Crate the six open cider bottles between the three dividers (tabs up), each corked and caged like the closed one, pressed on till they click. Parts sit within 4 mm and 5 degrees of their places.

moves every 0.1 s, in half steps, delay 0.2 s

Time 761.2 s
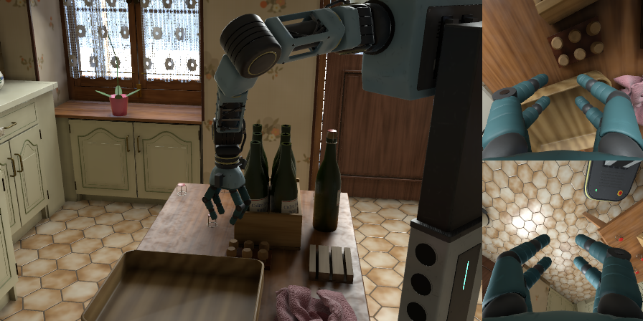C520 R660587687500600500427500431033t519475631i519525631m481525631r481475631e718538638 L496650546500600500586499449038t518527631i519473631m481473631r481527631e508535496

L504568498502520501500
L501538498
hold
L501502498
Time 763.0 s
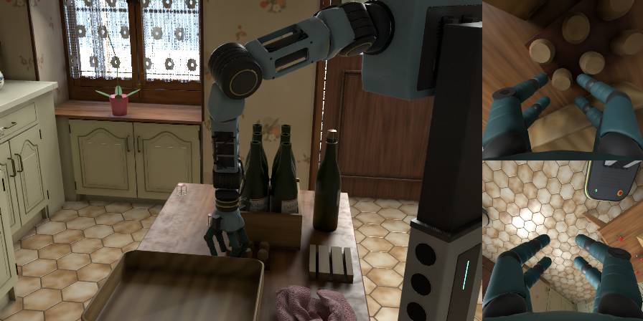C520 R660587687500600500427500431033t519475631i519525631m481525631r481475631e718538638 L496676546500600500576500436038t518527631i519473631m481473631r481527631e500551516

Lt500490500i500510500m500510500
Lt500495500i500505500m500504500r500495500
Lt500496500i500505500m500504500r500495500
Lt500501500i500499500m500503500r500495500
Lt500486495i500521492m500520493r500480492
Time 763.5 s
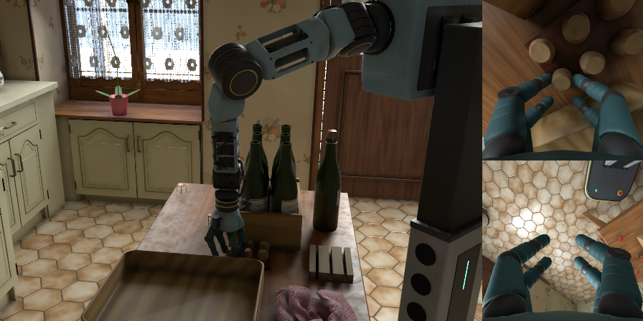C520 R660587687500600500427500431033t519475631i519525631m481525631r481475631e718538638 L496676546500600500576500436025t518520631i519479631m481480631r481522631e500551516

Lt500474487i500538478m500536479r500464479
Lt500470484i500543472m500537474r500463474
Lt500476488i500537478m500521486r500479486
Lt500480491i500533482m500516490r500484490
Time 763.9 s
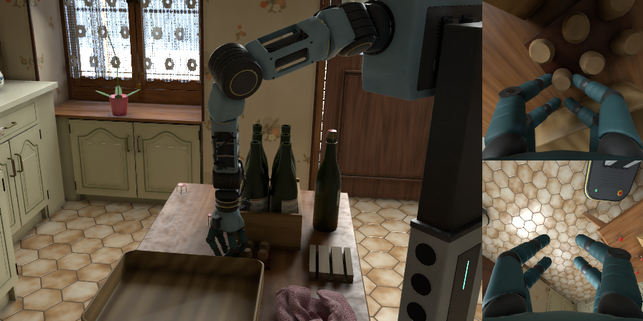C520 R660587687500600500427500431033t519475631i519525631m481525631r481475631e718538638 L496676546500600500576500436020t518518630i519481631m481495626r481506626e500551516

Lt500482493i500530485m500513493r500487493
Lt500484493i500528486m500511494r500489494
Lt500485494i500526488m500510495r500490495
Li500525489m500509496r500491496
Lt500486495i500524489m500508496r500492496
Li500523490m500507496r500493496
Lt500487495
